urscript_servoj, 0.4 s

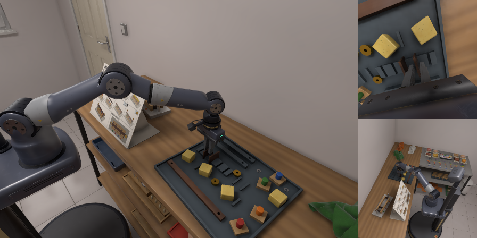R joints 37 75 27 0 78 -32, 589 -405 54, 0 0 -100, 10 100 0, 16. Torso joints 575. Base. Camera 70 -800 649, 55 61 -57, 74 -67 0
servoj([0.6532, 1.3005, 0.4772, -0.0005, 1.3651, -0.5555])
rq_move(218)
set_torso([0.575])
set_base([0.000, 0.000, 0.0000])

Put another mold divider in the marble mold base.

servoj([0.6534, 1.3091, 0.4781, -0.0004, 1.3549, -0.5558])
set_base([0.000, 0.000, 0.0001])
